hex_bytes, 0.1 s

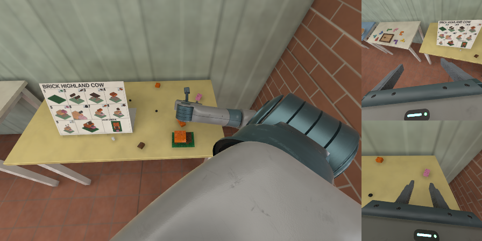R 62 657 586, 17 63 76, 98 0 -22, 52. L -570 186 -44, -44 73 52, 86 18 47, 128. Base. Head -43 55. Camera 780, 0 82 57, 100 0 0

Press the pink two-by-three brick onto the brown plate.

89C8228FC79D7F68509F98018047FE800800800000800800800800800
